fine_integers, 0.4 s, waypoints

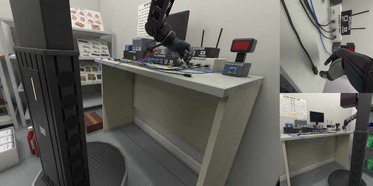R 219 -439 893, -19 -61 -77, 96 -29 0, 11, tips 13 23 105, 12 56 105, 6 36 62, -8 34 55, -18 33 50. Base. Camera -335 -569 939, 81 50 -31, 55 -84 6
21913,-43871,89297,21081,15595,-7637,1099,1312,2259,10458,1238,5622,10507,570,3615,6219,-833,3368,5534,-1794,3283,5004,0,0,0

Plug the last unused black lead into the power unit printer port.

21206,-43739,88857,21594,14983,-7902,1106,1370,2185,10395,1230,5591,10504,565,3624,6239,-840,3373,5524,-1767,3206,4963,4,1,1
